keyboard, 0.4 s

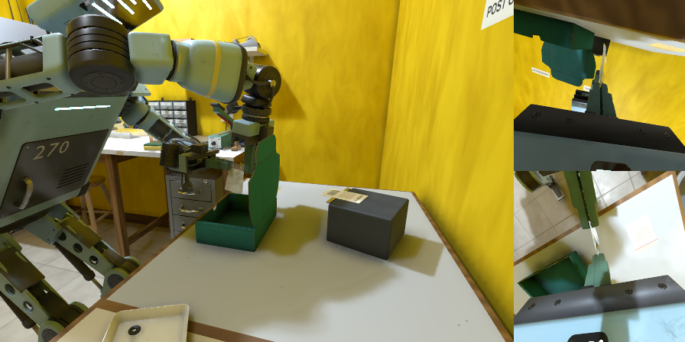R -21 179 681, -14 99 9, 53 -1 85, 0. L -77 179 717, 84 1 -54, 54 0 84, 2. Base. Camera 1028, 0 26 96, 100 0 0

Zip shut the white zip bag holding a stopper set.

R> a5 f1 w4 L> x1
